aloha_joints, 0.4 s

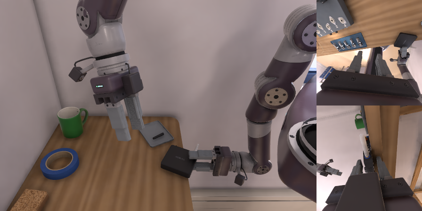R joints -28 101 56 37 -16 -103 85, 360 35 11, 73 68 -1, 0 -2 -100, 44. L joints 10 31 21 95 -7 53 -169, 381 268 267, -35 3 -93, 26 -96 -13, 41. Torso joints 853. Camera 101 486 553, 57 -61 -54, -72 -69 3
[0.178, 0.536, 0.367, 1.660, -0.115, 0.934, -2.947, 0.43, -0.482, 1.766, 0.973, 0.651, -0.274, -1.798, 1.490, 0.46, 0.853]

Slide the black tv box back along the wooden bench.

[0.178, 0.537, 0.367, 1.659, -0.115, 0.933, -2.948, 0.43, -0.391, 1.702, 1.093, 0.726, -0.376, -1.888, 1.421, 0.46, 0.853]
